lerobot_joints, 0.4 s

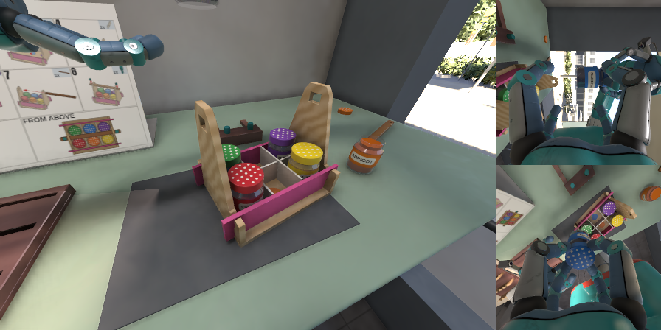R joints 102 43 -62 100 -70 102 76, 396 -82 272, -2 2 -100, -99 -11 2, 35, tips 0 -23 122, 27 0 122, 0 25 121, -22 0 121. L joints 30 24 -27 124 77 -44 -160, 389 -20 215, 18 -98 -1, 70 12 70, 91, tips 0 53 123, 52 0 123, 0 -52 123, -53 0 123. Torso joints 398. Base. Head -24 38. Camera 156 -35 185, 72 -32 -62, -40 -92 0
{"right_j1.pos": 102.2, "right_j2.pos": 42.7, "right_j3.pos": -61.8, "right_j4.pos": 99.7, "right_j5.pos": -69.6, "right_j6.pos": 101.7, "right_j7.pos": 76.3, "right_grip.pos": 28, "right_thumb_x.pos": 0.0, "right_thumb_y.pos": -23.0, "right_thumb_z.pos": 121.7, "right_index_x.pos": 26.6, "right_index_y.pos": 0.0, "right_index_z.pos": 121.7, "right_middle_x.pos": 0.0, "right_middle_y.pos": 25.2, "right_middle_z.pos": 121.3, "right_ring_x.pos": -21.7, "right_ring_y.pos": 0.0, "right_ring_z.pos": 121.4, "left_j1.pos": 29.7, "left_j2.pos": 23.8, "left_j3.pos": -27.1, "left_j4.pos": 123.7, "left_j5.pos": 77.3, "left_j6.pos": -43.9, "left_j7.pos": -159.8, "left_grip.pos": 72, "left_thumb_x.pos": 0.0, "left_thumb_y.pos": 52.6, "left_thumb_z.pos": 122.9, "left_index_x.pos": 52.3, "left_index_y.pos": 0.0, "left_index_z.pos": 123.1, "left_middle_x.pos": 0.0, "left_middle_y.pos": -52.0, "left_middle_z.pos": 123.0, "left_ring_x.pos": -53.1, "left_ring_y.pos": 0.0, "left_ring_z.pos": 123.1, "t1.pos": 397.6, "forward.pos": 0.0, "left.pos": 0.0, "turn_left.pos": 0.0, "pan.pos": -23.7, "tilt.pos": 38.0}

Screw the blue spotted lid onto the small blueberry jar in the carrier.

{"right_j1.pos": 106.0, "right_j2.pos": 32.9, "right_j3.pos": -63.0, "right_j4.pos": 92.7, "right_j5.pos": -70.4, "right_j6.pos": 100.7, "right_j7.pos": 78.4, "right_grip.pos": 16, "right_thumb_x.pos": 0.5, "right_thumb_y.pos": 8.3, "right_thumb_z.pos": 101.3, "right_index_x.pos": -17.4, "right_index_y.pos": 0.0, "right_index_z.pos": 87.8, "right_middle_x.pos": 0.0, "right_middle_y.pos": -16.7, "right_middle_z.pos": 89.3, "right_ring_x.pos": 18.5, "right_ring_y.pos": 0.0, "right_ring_z.pos": 87.9, "left_j1.pos": 29.7, "left_j2.pos": 23.8, "left_j3.pos": -27.1, "left_j4.pos": 123.7, "left_j5.pos": 77.3, "left_j6.pos": -43.9, "left_j7.pos": -159.8, "left_grip.pos": 54, "left_thumb_x.pos": 0.0, "left_thumb_y.pos": 40.6, "left_thumb_z.pos": 122.9, "left_index_x.pos": 40.0, "left_index_y.pos": 0.0, "left_index_z.pos": 123.1, "left_middle_x.pos": 0.0, "left_middle_y.pos": -39.7, "left_middle_z.pos": 123.0, "left_ring_x.pos": -40.7, "left_ring_y.pos": 0.0, "left_ring_z.pos": 123.1, "t1.pos": 397.6, "forward.pos": 0.0, "left.pos": 0.0, "turn_left.pos": 0.0, "pan.pos": -23.8, "tilt.pos": 38.0}
